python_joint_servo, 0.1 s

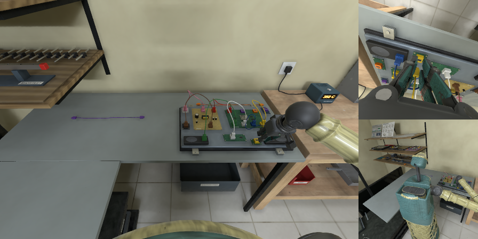R joints 149 108 39 139 -115 -88 49, 508 -488 960, 42 -8 -90, 23 97 2, 15. Torso joints 633. Base. Head -12 42. Camera 131 -20 1488, 72 -16 -67, -22 -98 0
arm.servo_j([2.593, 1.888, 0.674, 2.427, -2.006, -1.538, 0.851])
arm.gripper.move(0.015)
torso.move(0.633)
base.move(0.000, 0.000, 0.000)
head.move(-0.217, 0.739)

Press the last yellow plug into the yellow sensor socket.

arm.servo_j([2.555, 1.897, 0.662, 2.424, -2.040, -1.497, 0.845])
arm.gripper.move(0.000)
